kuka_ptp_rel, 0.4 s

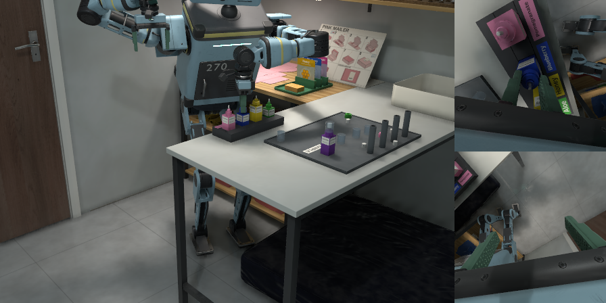R joints 52 113 18 131 134 -103 45, 268 -360 339, 0 0 -100, 0 -100 0, 110. L joints 124 8 -94 104 -87 85 -8, 405 -37 103, 0 0 -100, -97 23 0, 29. Torso joints 365. Base. Camera 2190 -705 736, -87 29 -40, 32 95 0

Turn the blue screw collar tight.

R: PTP_REL {A1 0.05, A2 -0.05, A3 -0.03, A4 -0.02, A5 -0.02, A6 -0.05, A7 -0.01}
L: PTP_REL {A1 -0.66, A2 0.18, A3 0.61, A4 -0.05, A5 -0.15, A6 0.46, A7 -51.22}
L: GRIP(23.7)
